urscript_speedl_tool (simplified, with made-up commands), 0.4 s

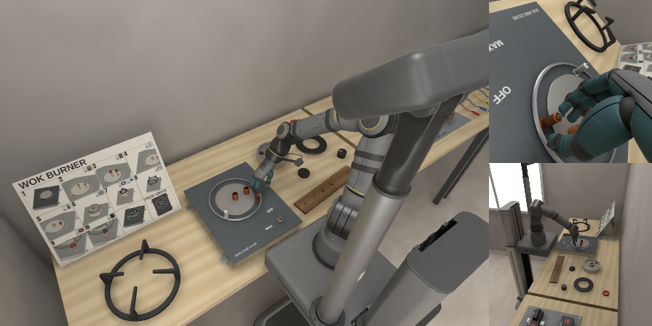R 56 839 719, -1 100 0, -84 -1 -55, 24, tips 13 22 104, 20 58 105, 5 58 105. Base. Camera 938, 0 71 71, 100 1 0

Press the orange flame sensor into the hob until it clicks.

speedl(in_tool([-0.001, 0.000, 0.043, 0.00, 0.00, 0.00]), a=5)
rq_move(178)
set_thumb([0.000, 0.000, 0.000])
set_index([0.000, 0.000, 0.000])
set_middle([0.000, 0.000, 0.000])
set_base([0.000, 0.000, 0.000])
